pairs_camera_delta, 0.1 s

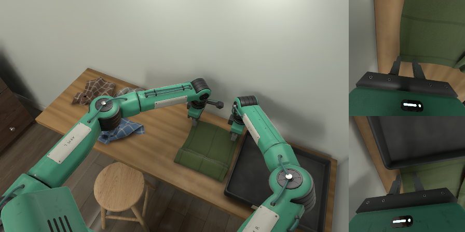R 271 84 1066, 1 60 80, -43 73 -54, 32. L 101 20 1110, 0 60 80, -44 72 -54, 32. Base. Camera 927, 0 -60 -80

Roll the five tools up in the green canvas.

R: position x=+1 y=+4 z=+6 rotation rx=+0.1 ry=+0.1 rz=+0.0 | L: position x=+0 y=+5 z=+7 rotation rx=+0.1 ry=+0.1 rz=+0.0 | base forward=+0 left=+0 turn_left=+0.0
